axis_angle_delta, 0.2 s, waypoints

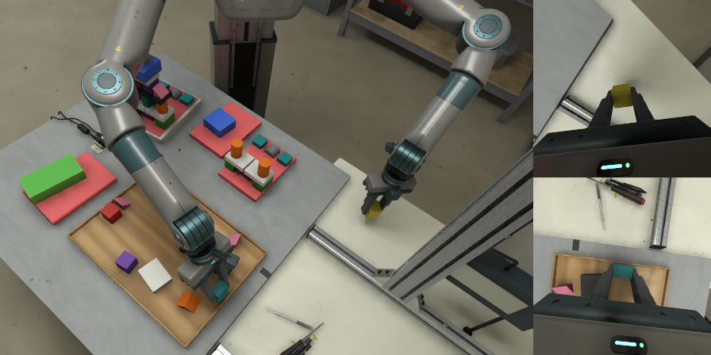R 797 -221 70, 22 17 -96, 63 -77 1, 38. L 632 272 66, 0 0 -100, 5 100 0, 38. Base. Camera 1087 -263 1015, -53 21 -82, 21 97 11

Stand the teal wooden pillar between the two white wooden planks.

right position: -3.0 0.1 4.8; rotation: 0.29 0.96 0.01 0.6; gripper: 2.8
left position: 0.0 0.0 0.0; rotation: 0.88 -0.46 0.11 0.1; gripper: 0.0
base: 0.0 0.0 0.0
